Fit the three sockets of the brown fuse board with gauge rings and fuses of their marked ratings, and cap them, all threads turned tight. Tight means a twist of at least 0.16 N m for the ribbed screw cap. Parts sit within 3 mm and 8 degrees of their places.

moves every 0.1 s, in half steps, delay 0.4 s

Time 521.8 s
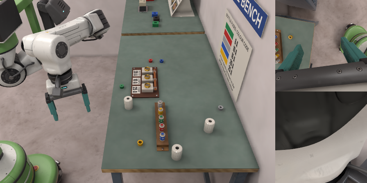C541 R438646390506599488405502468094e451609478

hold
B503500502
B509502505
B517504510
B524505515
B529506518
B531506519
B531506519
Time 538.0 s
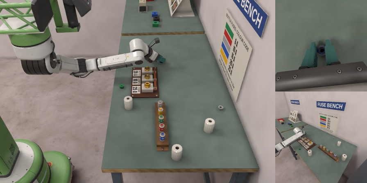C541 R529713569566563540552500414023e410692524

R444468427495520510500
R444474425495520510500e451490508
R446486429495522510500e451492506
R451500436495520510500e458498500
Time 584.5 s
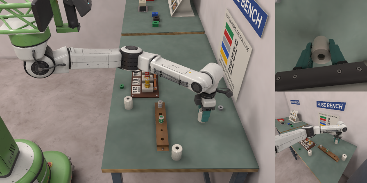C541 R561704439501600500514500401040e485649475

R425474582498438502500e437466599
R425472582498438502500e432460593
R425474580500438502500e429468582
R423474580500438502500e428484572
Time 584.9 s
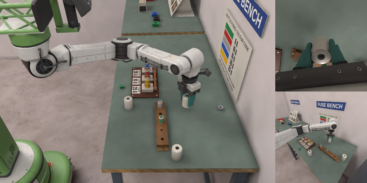C541 R545697456501600500556500417040e474651499

R423474582500438502500e422510564
R425474582500438502500e419516557
R427476582500436502500
R427484580500436502500
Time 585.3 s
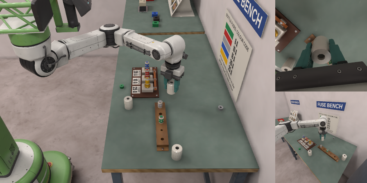C541 R529692473501600500587499450040e460644520

R431496574500438502500
R449512554500450502500e437498529
R471524530500466502500e460502517
R489520513500484500500e481506506
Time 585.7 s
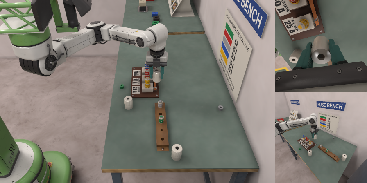C541 R513686491501600500600499495040e442645533

hold
hold
R500498498500500500500
hold
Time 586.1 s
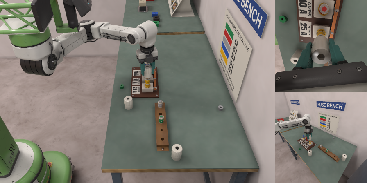C541 R503690501500600500596500527040e428646539

R500500500
R500516500e498492502
R500534500e496498502
R500546500e494504501
R498550500e496510500
R498540502
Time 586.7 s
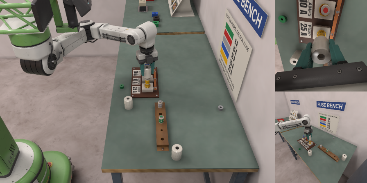C541 R503690501500600500596500528040e428647539

R500528500
R500518500
R500514500
R500508500
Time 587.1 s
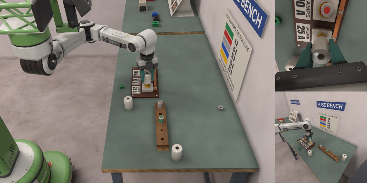C541 R503700501500600500596500528040e427647539

hold
hold
R498504498500544500500
R498504498500590500500
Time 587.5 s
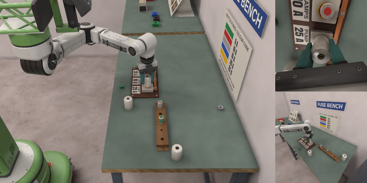C541 R503704501500600500596500528040e426650539

R498504498500608500500
R498504498500608500500
R498504498500610500500e500498500
R498504498500610500500e502506498
R498504498500610500500
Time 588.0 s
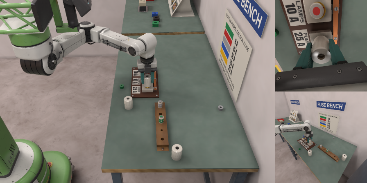C541 R503704501500600500600500496040e426648539

R498504500500610500500e498506500
R498504500500610500500
R498504500500608500500e500500500
R498504500500608500500e498508500
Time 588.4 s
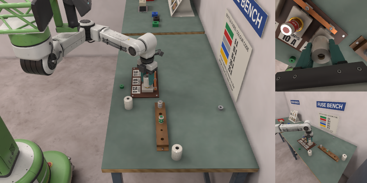C541 R503704501500600500567500426040e426646540

R498504500500610500500
R498504500500610500500e500498500
R498504500500610500500e496510500
R498504500500610500500
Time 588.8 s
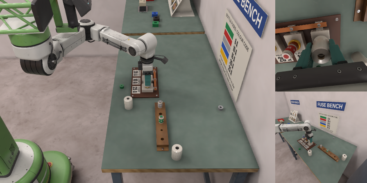C541 R503704501500600500493500400040e426646540

R498504500500610500500e500500500
R498504500500610500500e498508500
R498504500500608500500
R498504502500608500500e500498500
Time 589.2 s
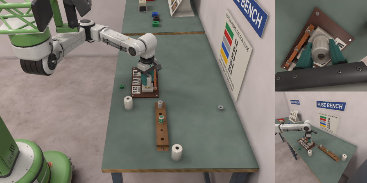C541 R503704501500600500423500437040e426646540

R498504502500610500500e498504500
R500504500500610500500
R500504500500610500500e498506500
R500504500500610500500e496512500
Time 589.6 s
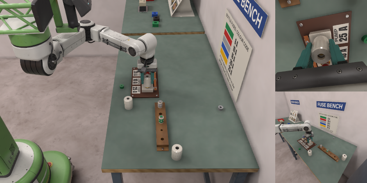C541 R503704501500600500401500512040e426646540

R500504500500608500500
R500504500500608500500e498506500
R500504500500604500510
R500504500500574500508
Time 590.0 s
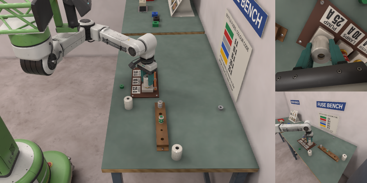C541 R503705501500600500440500580040e426646540

R500504500500538500500
R500504500500514500500
R500502500500496500500
R500498500500456500500e500512498
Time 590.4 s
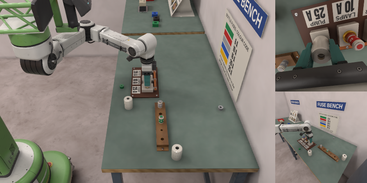C541 R503705501500600500514500599040e426646540

R500498500500412500500
R500498500500392500500
R500498500500388500500e500520496
R500500500500388500500
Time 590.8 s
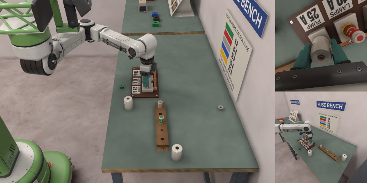C541 R503705501500600500529500596048e426646540

R498500500500388500500
R498500498500388500500e498522496
R500500498500388500500
R500500500500388500500
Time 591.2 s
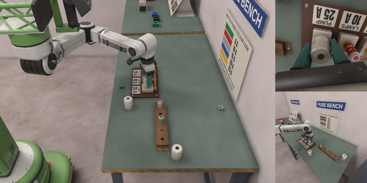C541 R503705501500600500458500591048e426650539

R500500500500388500500e500494502
R500500500500388500500
R500498500500388500500
R500500500500388500500
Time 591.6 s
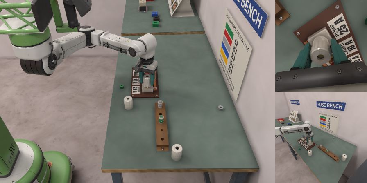C541 R503705501500600500405500530048e426654538

R500498500500388500500e500496500
R500500500500388500500e500484504
R498500500500390500500
R500500500500388500500
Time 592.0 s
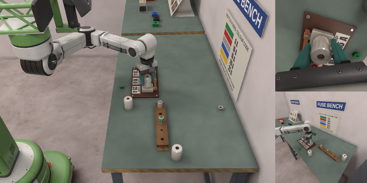C541 R503705501500600500414500449048e426655538

R500498500500388500500e500500500
R500498500500388500500e502488502
R498498500500388500500
R500500500500388500500
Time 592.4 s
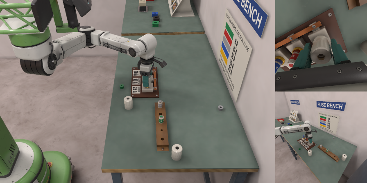C541 R503705501500600500480500402048e426654538

R500500500500388500500e502502498
R500500500500388500500e502486502
R500500500500394500484
R500500500500428500500
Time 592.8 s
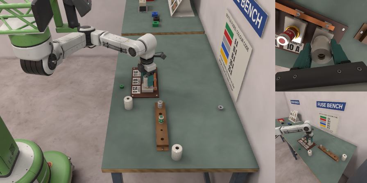C541 R503705501500600500559500419048e426654538

R500500498500464500500
R500498500500486500500
R498498500
hold
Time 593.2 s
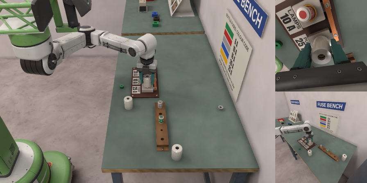C541 R503705501500600500599500488048e426654538

hold
hold
hold
R498498500500546500500
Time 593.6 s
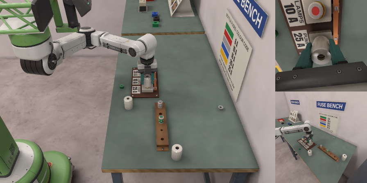C541 R503705501500600500600500505040e426655538

R498498500500592500500
R498498500500612500500
R498498500500614500500
R498498500500614500500
R498498500500614500500
R498498500500614500500e502484502
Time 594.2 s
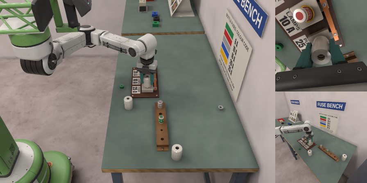C541 R503705501500600500593500463040e426653539

R498498500500614500500
R498498500500614500500e500498500
R498498500500614500500
R498498500500614500500e498494502
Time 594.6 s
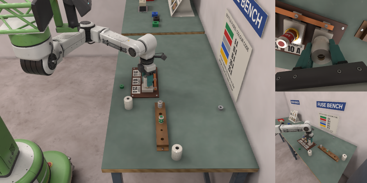C541 R503705501500600500535500406040e426648539

R498498500500614500500e502506498
R498498500500614500500
R498498500500614500500e500498500
R498498500500614500500e498506500
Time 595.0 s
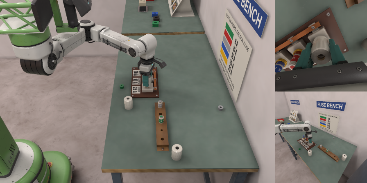C541 R503705501500600500454500411040e426646540

R498498500500614500500
R498498500500614500500e500500500
R498498500500612500500
R498498500500612500500e498494502
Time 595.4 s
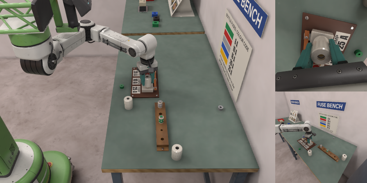C541 R503706501500600500403500474040e426646540

R498498500500614500500e498506500
R498498500500614500500
R498498500500614500500e500498500
R498498500500614500500e500500500
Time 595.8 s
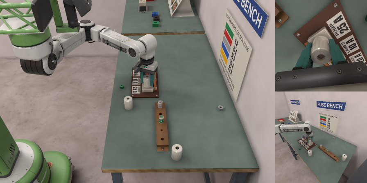C541 R503706501500600500416500554040e426646540

R498498500500608500510
R498498500500574500508
R498498500500538500500
R498498500500516500500
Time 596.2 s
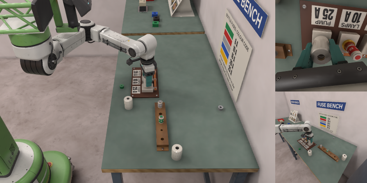C541 R503706501500600500484500599040e426647540

R498498500500498500500e502504498
R500500500500454500500e500512498
R500500500500412500500
R500500500500394500500e500522496
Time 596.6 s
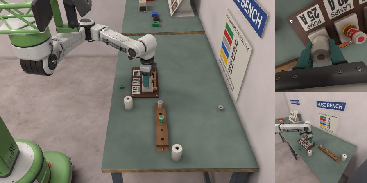C541 R503706501500600500529500596043e426645540

R500498500500390500500
R500500500500388500500
R500500500500388500500
R500500500500388500500e498524496
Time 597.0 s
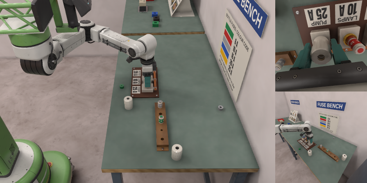C541 R503706501500600500487500599048e426647540

R500500498500388500500
R500498500500388500500
R500498500500388500500
R500500500500388500500e500498500
